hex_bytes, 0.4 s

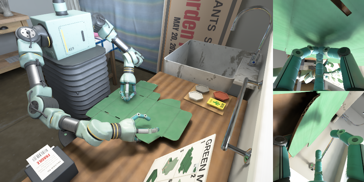R 59 530 440, 87 34 37, 26 -93 24, 66, tips 0 -41 146, 35 20 146, -36 21 147. L -57 569 680, -7 77 -64, 87 36 34, 0, tips 0 8 140, 3 -3 143, -8 -1 144. Base. Camera 1362, 0 60 80, 100 0 0

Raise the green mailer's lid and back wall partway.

8048047FC8008008008988008008008008008008008008008488098557F67FB7F1EA88007D7808800800800800800800800800800
